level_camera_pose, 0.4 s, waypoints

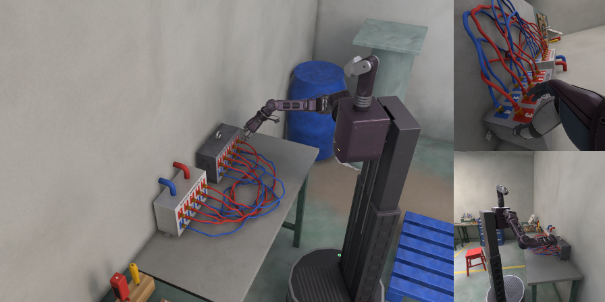R 71 1356 1846, -50 82 27, -48 0 -88, 59, tips 14 7 105, 22 79 105, 5 78 106, -9 35 51, -18 33 46. Base. Camera 1508, -2 62 78, 100 3 0
R518839712450582527452500412059t500500500i500500500m500500500r500500500l500500500 B500500500

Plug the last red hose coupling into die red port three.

R536826715458582538433500426062t499495499i498497501m500499500r500500504l500500504
